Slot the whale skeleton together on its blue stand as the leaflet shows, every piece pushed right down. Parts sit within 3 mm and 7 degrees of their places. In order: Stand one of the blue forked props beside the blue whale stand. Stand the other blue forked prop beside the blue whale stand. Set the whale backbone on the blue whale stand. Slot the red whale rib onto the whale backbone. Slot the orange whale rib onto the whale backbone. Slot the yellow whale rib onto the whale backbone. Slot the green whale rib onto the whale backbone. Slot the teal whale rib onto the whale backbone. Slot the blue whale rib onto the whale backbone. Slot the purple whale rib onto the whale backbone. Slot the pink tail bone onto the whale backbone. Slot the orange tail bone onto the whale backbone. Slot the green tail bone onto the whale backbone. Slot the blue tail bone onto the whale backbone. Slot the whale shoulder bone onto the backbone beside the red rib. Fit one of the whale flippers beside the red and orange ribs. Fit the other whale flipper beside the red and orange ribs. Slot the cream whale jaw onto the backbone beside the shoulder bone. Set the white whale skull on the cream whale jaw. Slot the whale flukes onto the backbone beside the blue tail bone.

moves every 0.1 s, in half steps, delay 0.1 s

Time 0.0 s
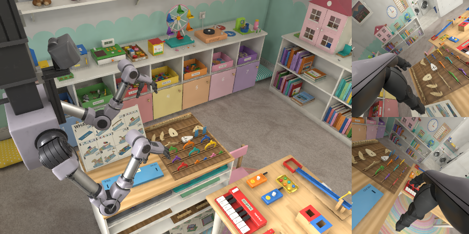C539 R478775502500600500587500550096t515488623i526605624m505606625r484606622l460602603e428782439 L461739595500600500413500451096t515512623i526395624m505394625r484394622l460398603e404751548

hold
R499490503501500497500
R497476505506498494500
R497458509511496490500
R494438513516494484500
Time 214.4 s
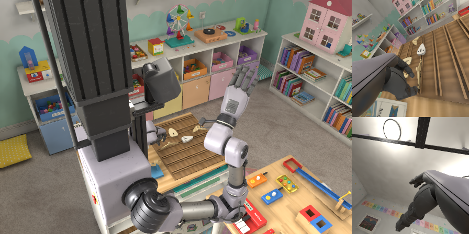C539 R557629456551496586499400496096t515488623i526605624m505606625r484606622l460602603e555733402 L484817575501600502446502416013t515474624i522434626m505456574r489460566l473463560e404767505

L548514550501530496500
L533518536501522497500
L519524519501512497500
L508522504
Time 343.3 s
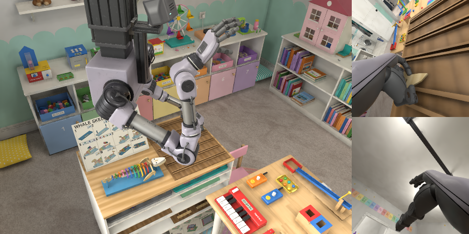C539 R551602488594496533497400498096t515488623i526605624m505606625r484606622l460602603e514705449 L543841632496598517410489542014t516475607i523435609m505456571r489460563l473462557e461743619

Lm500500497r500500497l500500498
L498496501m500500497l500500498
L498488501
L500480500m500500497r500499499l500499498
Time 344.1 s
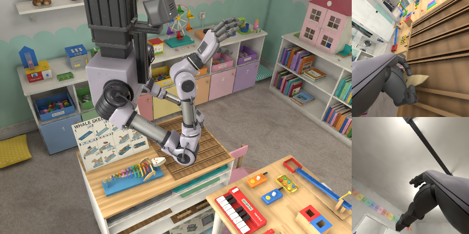C539 R551602488594496533497400498096t515488623i526605624m505606625r484606622l460602603e514705449 L543833633496599517411489544014t515475608i522435610m505456565r488459559l473461553e457741623

L501474502500528506500i500503499m500500502l500500501
L501480502497534505500t500498499r500500501
L500482506497536505500
L500482506498536507500t501496498i500505498m500500499
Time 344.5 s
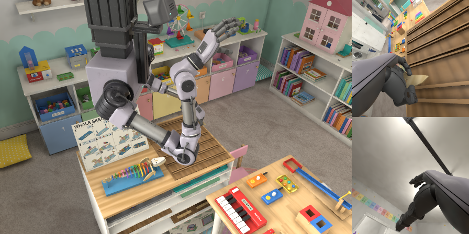C539 R551602488594496533497400498096t515488623i526605624m505606625r484606622l460602603e514705449 L542827633496598518423486563014t515475608i522435610m505456566r488458559l473461553e457736630

L500480506498534507500i500506498r500500499l500499499
L498480507497534505500t501496499r500499499
L497482509497536505500m500499499
L497482509497536505500
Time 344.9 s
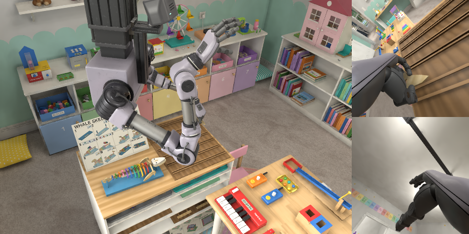C539 R550602488594496533497400498096t515488623i526605624m505606625r484606622l460602603e514705449 L542823635497598518443484581014t515474608i522435610m505456565r488458558l472460553e462733634

L497480509497536505500
L497482509496534506500
L497480511496534506500i500505498
L495480512495534504500
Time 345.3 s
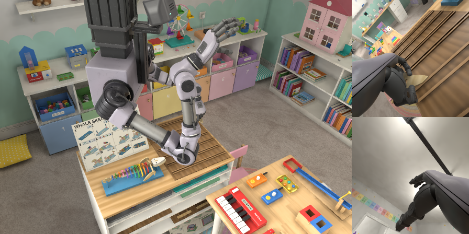C539 R551602488594496533497400498096t515488623i526605624m505606625r484606622l460602603e514705449 L542819637499599516468484593014t515475609i522436610m505455565r488458558l472460553e467730637

L494480513495534504500
L494480513495536504500t501497499i500504499
L494480513495536504500t501497498m500501501r500501500
L494480513494534502500i500503499m500501502r500501501l500501501
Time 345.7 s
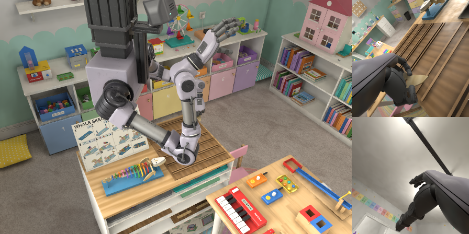C539 R551602488594496533497400498096t515488623i526605624m505606625r484606622l460602603e514705449 L540815639500599512494488599014t515475609i522436610m505455565r488458558l472460553e472728639

L492480513494534502500r500501502
L494482513497530503500i500504498m500500502l500501502
L495484510497526503500t500498499
L496488506496520501500
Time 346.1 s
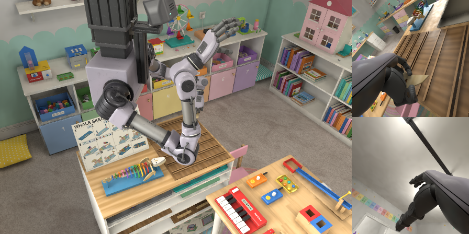C539 R551602488594496533497400498096t515488623i526605624m505606625r484606622l460602603e514705449 L539810642502600509519491598014t515474608i522435611m505456567r488459560l473461554e476727639

L497494505498514501500
L499498503
hold
L500500500501500502500
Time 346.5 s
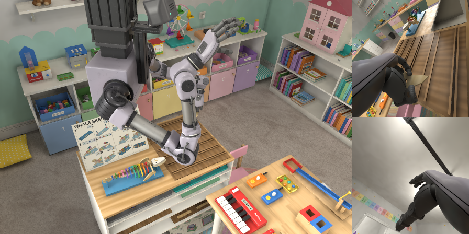C539 R551602488594496533497400498096t515488623i526605624m505606625r484606622l460602603e514705449 L538809643502600507527493596014t515474608i522435611m505456568r488459560l473461555e478726639

L500500500
hold
R500502500
R500510500e500510500 L500510500e500510500
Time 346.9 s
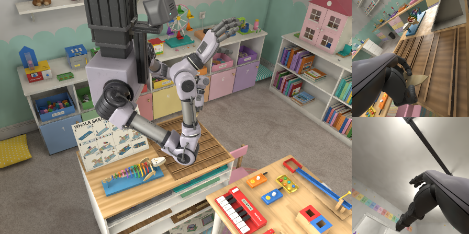C539 R551602488594496533497400498096t515488623i526605624m505606625r484606622l460602603e514705449 L538809643501600507527493596014t515474608i522435611m505456568r488459560l473461555e479727639

R500526500e500526500 L500526500e500526500
R500540500e500540500 L500542500e502540499
R500546500e498548501 L500548500e501544497
R500548500e498548501 L500546500e501544497
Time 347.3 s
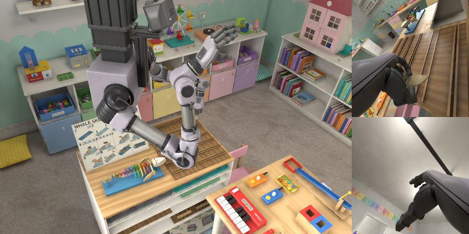C539 R551609488594496533497400498096t515488623i526605624m505606625r484606622l460602603e514711449 L538816643501600507527493596014t515474608i522435611m505456568r488459560l473461555e479732638

R500538500e502538499 L500538500e497538503
R500524500e506522500 L500524500e496528508
hold
hold
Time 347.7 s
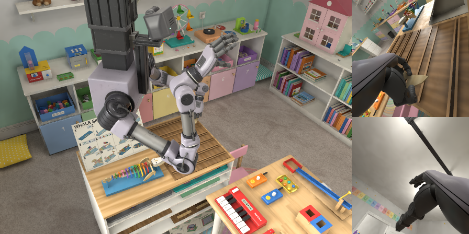C539 R550616488594496533497400498096t515488623i526605624m505606625r484606622l460602603e514719449 L538823643501600507527493596014t515474608i522435611m505456568r488459560l473461555e478740639

hold
hold
hold
R500500500 L503510501
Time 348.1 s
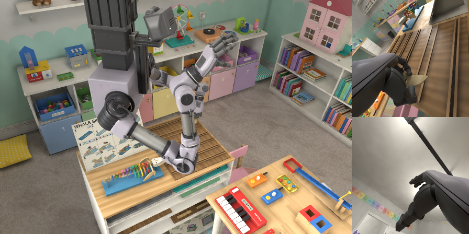C539 R550616488594496533497400498096t515488623i526605624m505606625r484606622l460602603e514719449 L538823643501600507527493596014t515474608i522435611m505456568r488459560l473461555e478740639

L504520501
L504532499
L504536501499502498500
L504532499
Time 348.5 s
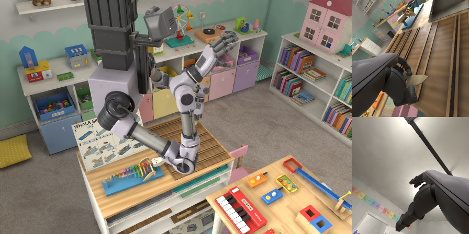C539 R551616488594496533497400498096t515488623i526605624m505606625r484606622l460602603e514719449 L539828643501600507527493596014t515474608i522435611m505456568r488459560l473461555e481742635

L502522499500500500500
L500512500
hold
hold
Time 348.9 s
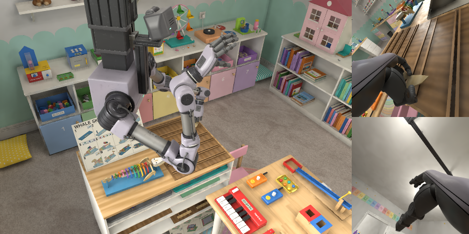C539 R550616488594496533497400498096t515488623i526605624m505606625r484606622l460602603e514719449 L539832643502600507527493596014t515474608i522435611m505456568r488459560l473461555e486744631

hold
L501488502498498501500
L501474504496496501500
L502458506497494503500
L504446505496490506500
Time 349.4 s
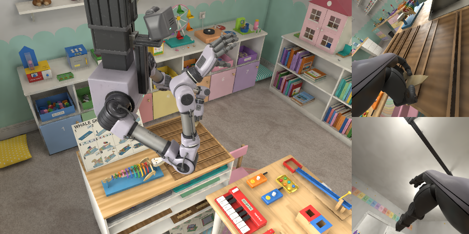C539 R550616488594496533497400498096t515488623i526605624m505606625r484606622l460602603e514719449 L540829643501600506526494596014t515474608i522435610m505456568r488459560l473461555e484743633

L503442503496490506500
L503444503496490506500
L503458501
L503472501499496503500t501497499i500505498
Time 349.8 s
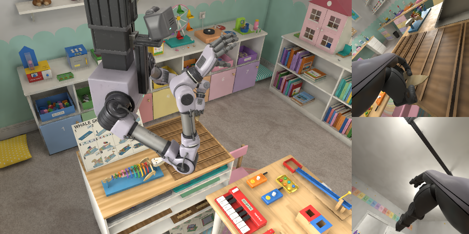C539 R550616488594496533497400498096t515488623i526605624m505606625r484606622l460602603e514719449 L540817644497600503519498598014t515474608i522435610m505456568r488459560l473461555e480737641

L502486499m500500499r500500499l500500499
L500496500498498501500
L500500500i500504498
hold
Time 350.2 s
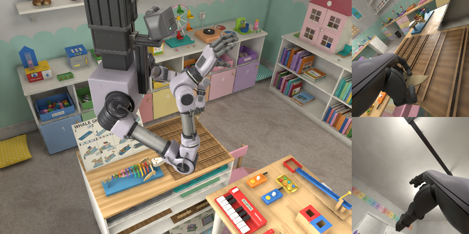C539 R550616488594496533497400498096t515488623i526605624m505606625r484606622l460602603e514719449 L540813644496600502517498598014t515474609i522436610m505456567r488459559l473461554e479735643

Lm500500501r500500501
Ll500500501
R500504500 L500504500
R500518500e500518500 L500518500e500518500
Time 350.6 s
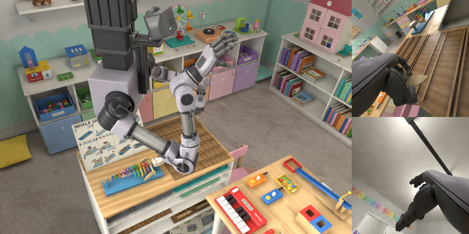C539 R550616488594496533497400498096t515488623i526605624m505606625r484606622l460602603e514719449 L540813644496600502517499599014t515474609i522435610m505456568r488459560l473461554e480735643

R500534500e500534500 L500534500e500536500
R500546500e498546501 L497546499e501546497
R500548500e496548501 L500548500e503546495
R500542500e498544501 L500544500e501542497
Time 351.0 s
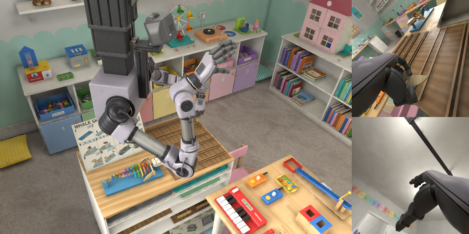C539 R550624488594496533497400498096t515488623i526605624m505606625r484606622l460602603e513726449 L540822644496600502517499599014t515474609i522435610m505456568r488459560l473461555e480742643

R500532500e504532499 L500532500e497536505
R500516500e506514500 L500514500e496520508
hold
R500498500
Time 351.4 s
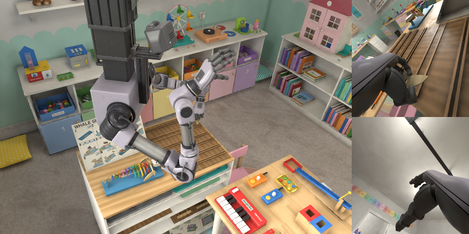C539 R550629488594496533497400498096t515488623i526605624m505606625r484606622l460602603e514733449 L540827644496600502517499599014t515474609i522435610m505456568r488459560l473461555e480749643

hold
hold
L499510496499498503500
L498518492497496505500
L498524492
